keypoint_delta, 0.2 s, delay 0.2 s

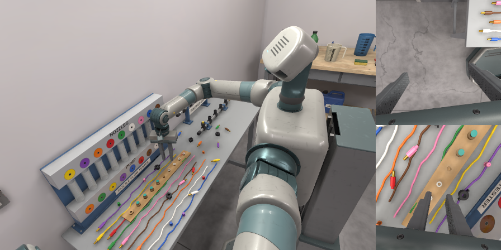R -173 786 838, 0 100 0, -99 0 14, 31. L -290 616 140, 0 100 0, 40 0 91, 128. Base. Camera 876, -5 57 82, 100 9 0

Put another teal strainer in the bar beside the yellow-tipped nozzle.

R438505398499501512499500484 L500500500500500500500500500 B500500500
